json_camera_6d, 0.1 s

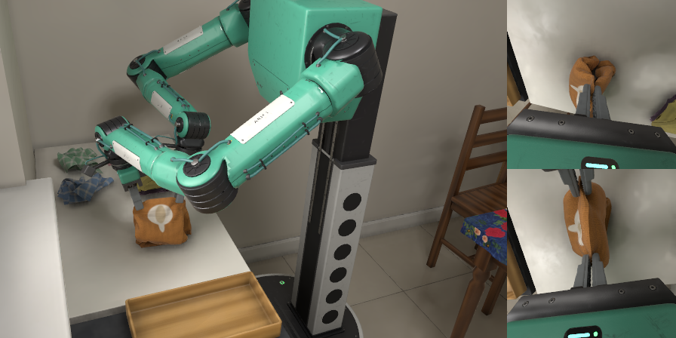R -204 78 1337, -23 92 33, -39 -40 83, 4. L -307 93 1301, 18 87 46, -39 -37 84, 6. Base. Camera 1633, 7 -87 -49
{"right": {"position": [-0.204, 0.078, 1.337], "rotation": [-0.891, -0.059, -0.450, -0.393, -0.396, 0.830], "gripper": 0.004}, "left": {"position": [-0.307, 0.093, 1.301], "rotation": [-0.904, 0.328, -0.274, -0.389, -0.367, 0.845], "gripper": 0.006}, "base": [0.000, 0.000, 0.000]}

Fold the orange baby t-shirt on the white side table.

{"right": {"position": [-0.211, 0.083, 1.361], "rotation": [-0.894, -0.067, -0.443, -0.394, -0.351, 0.849], "gripper": 0.000}, "left": {"position": [-0.315, 0.098, 1.324], "rotation": [-0.902, 0.325, -0.286, -0.391, -0.326, 0.861], "gripper": 0.004}, "base": [0.000, 0.000, 0.000]}
